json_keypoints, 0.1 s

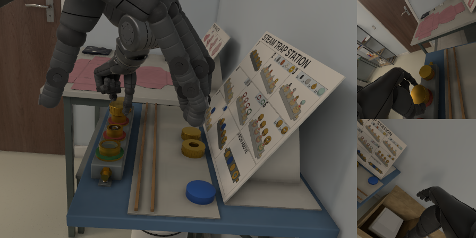R 473 -340 282, 0 0 -100, 100 0 0, 96, tips 15 -12 123, 21 106 124, 4 106 125, -13 107 122, -28 104 102. L 457 130 81, 0 1 -100, 52 -85 -1, 27, tips 15 -16 124, 15 -73 125, 7 -45 63, -10 -43 56, -22 -42 51. Base. Camera 478 -603 386, 15 90 -41, 99 -12 11
{"right": {"points": [473.5, -339.9, 402.1, 415.1, -339.8, 282.3, 531.1, -339.8, 282.0], "thumb": [15.0, -12.0, 123.1], "index": [21.1, 105.7, 124.2], "middle": [4.0, 106.3, 125.3], "ring": [-12.5, 106.7, 121.6], "little": [-28.1, 104.4, 102.2]}, "left": {"points": [456.7, 128.8, 201.4, 469.3, 109.6, 81.2, 444.6, 150.0, 81.5], "thumb": [15.0, -16.5, 124.3], "index": [15.5, -72.8, 125.3], "middle": [6.6, -44.8, 63.1], "ring": [-9.9, -43.0, 55.8], "little": [-21.7, -41.8, 51.0]}, "base": [0.0, 0.0, 0.000]}

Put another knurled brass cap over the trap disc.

{"right": {"points": [472.9, -340.0, 402.3, 414.7, -339.9, 282.4, 530.7, -339.9, 282.2]}, "left": {"points": [454.2, 129.2, 198.5, 462.8, 116.6, 78.4, 446.3, 143.8, 78.6], "thumb": [16.0, -34.4, 121.2], "index": [17.4, -55.2, 121.3], "middle": [6.6, -44.8, 63.0], "ring": [-10.1, -43.3, 55.6], "little": [-21.1, -40.9, 51.7]}, "base": [0.1, 0.0, 0.000]}
